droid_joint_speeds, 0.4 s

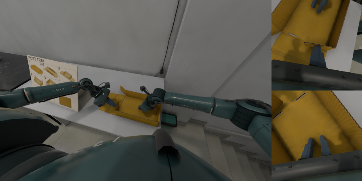R joints 70 17 -98 92 -119 52 18, 448 67 18, 20 41 -89, 90 -43 0, 20. L joints 44 71 -66 108 -77 52 -61, 397 236 52, 8 -60 -80, -99 -15 1, 0. Torso joints 337. Base. Camera 105 19 536, 67 17 -72, 25 -97 0

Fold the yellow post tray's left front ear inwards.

[0.00, 0.00, 0.00, 0.00, 0.00, 0.00, 0.00, 0.82, 0.05, -0.13, -0.18, 0.37, -0.55, -0.21, 0.77, 1.00, 0.002, 0.000, 0.000, 0.000]
